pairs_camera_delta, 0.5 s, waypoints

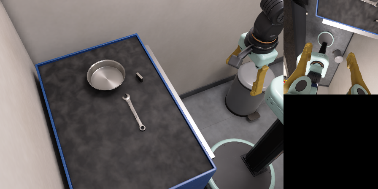R 274 -53 742, 0 55 84, -40 -77 50, 100. Camera 899, 0 -55 -84

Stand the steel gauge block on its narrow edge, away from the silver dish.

position x=-23 y=-3 z=+27 rotation rx=+2.3 ry=+2.9 rz=+6.3 grip=-40
